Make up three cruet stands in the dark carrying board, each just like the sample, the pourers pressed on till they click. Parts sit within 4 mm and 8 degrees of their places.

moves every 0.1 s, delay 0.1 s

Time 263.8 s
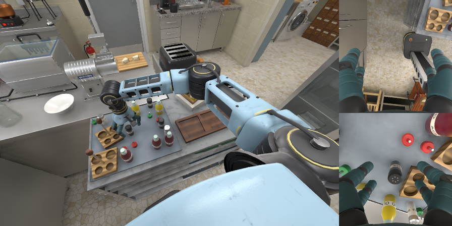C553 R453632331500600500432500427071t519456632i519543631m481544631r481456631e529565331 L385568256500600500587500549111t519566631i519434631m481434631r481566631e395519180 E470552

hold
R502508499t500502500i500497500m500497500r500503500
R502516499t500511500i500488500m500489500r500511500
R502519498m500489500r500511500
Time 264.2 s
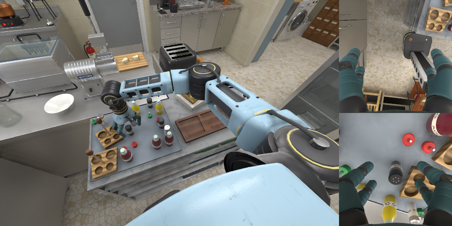C553 R453634332500600500432500427069t519457632i519542631m481543631r481457631e529565331 L385568256500600500587500549111t519566631i519434631m481434631r481566631e395519180 E470552

R502516499t500511500i500488500m500489500r500511500
R501509499t500512500i500488500m500488500r500512500
Rt500512500i500488500m500488500r500512500
Rt500513500i500487500m500487500r500513500
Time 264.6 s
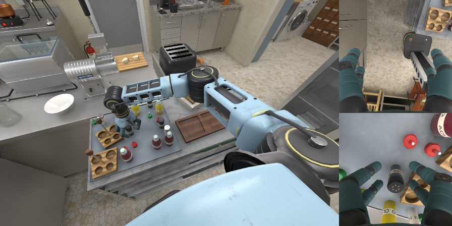C553 R453639331500600500432500427036t519474632i519526631m481528632r481473632e528567330 L385568256500600500587500549111t519566631i519434631m481434631r481566631e395519180 E470552

Rt500503499i500496499m500496499r500504499
Rt500507498i500490497m500490497r500510497
R502498500t500508497i500488496m500486496r500514496
R503490500i500488496m500486495r500514495
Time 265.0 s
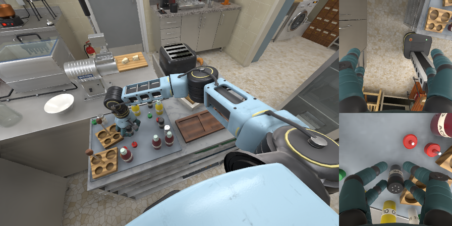C553 R453639331500600500432500427016t519483630i519516629m481522631r481478631e528568330 L385568256500600500587500549111t519566631i519434631m481434631r481566631e395519180 E470552

R506478500m500487496r500513496
R518462502m500487496
R533451505500502500500i500499500r500513496
R552452509500508500500e553473514
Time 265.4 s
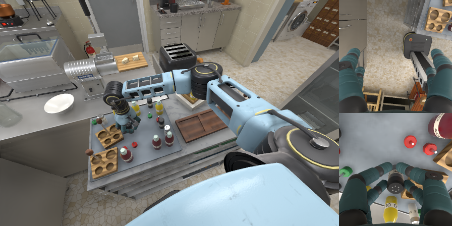C553 R457629332500600500432500427005t519488629i519508627m481522631r481479631e534563332 L385568256500600500587500549111t519566631i519434631m481434631r481566631e396519180 E470552

R567459512500515500500
R578472514500520500500
R583481515499522499500
R585491515499523499500
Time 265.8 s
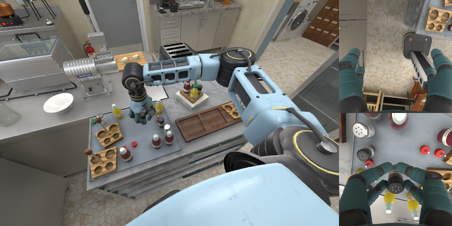C553 R476617335499600501421500438005t519488629i519508627m481522631r481479631e550556335 L385566256500600500587500549111t519566631i519434631m481434631r481566631e396519180 E470552

R586497515499524499500
R586502514499524499500
R586505514499524499500e573497466
R586507514499524499500
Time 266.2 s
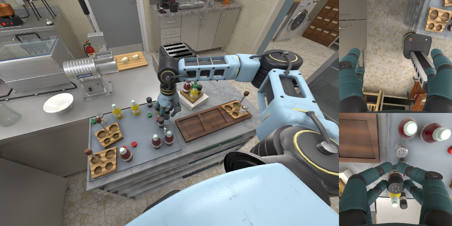C553 R503616340499600500408499461005t519488629i519508627m481522631r481479631e576555330 L385566256500600500587500549111t519566631i519434631m481434631r481566631e395519180 E470552

R586508515500524499500
R586509514500524499500
R585509515500524499500
R585509514500524499500
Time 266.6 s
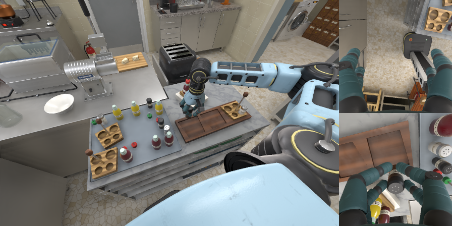C553 R534621346499600500401499490005t519488629i519508627m481522631r481479631e602556311 L384568256500600500587500549111t519566631i519434631m481434631r481566631e395520180 E470552

R586509514500524499500
R586508514500523499500
R586508515500523499500e523497457
R585508515500524499500e517498464
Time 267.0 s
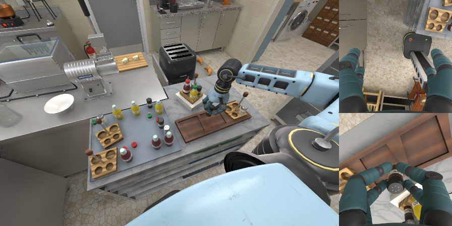C553 R561624351499600500401499516005t519488629i519508627m481522631r481479631e612554295 L384568256500600500587500549111t519566631i519434631m481434631r481566631e395519180 E470552

R583509514500524499500e513500471
R577509513500522499500e508500478
R568509511500518499500e505500485
R550511507500513499500
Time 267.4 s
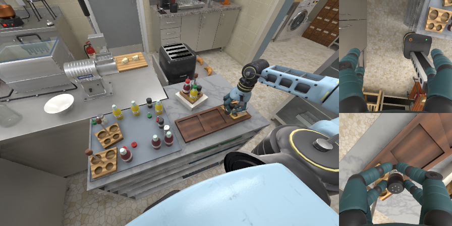C553 R584626355499600500407499538005t519488629i519508627m481522631r481479631e615554288 L384567256500600500587500549111t519566631i519434631m481434631r481566631e394519180 E470552

R532512504501508499500
R516510502501504499500
hold
hold
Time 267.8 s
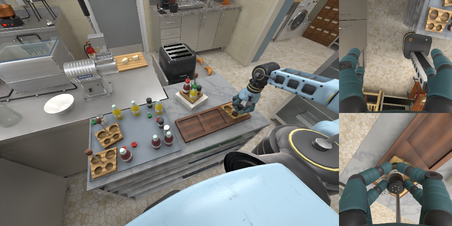C553 R594630357499600500411499546005t519488629i519508627m481522631r481479631e615554286 L384567256500600500587500549111t519566631i519434631m481434631r481566631e394519180 E470552

hold
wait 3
R498498497
hold
hold
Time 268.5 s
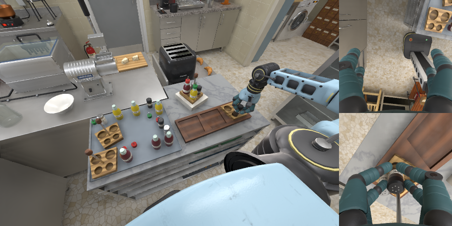C553 R594630357500600500411500546005t519488629i519508627m481522631r481479631e615554286 L384567256500600500587500549111t519566631i519434631m481434631r481566631e394519180 E470552

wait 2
R500500499
R500502499
R500503499
R500505499
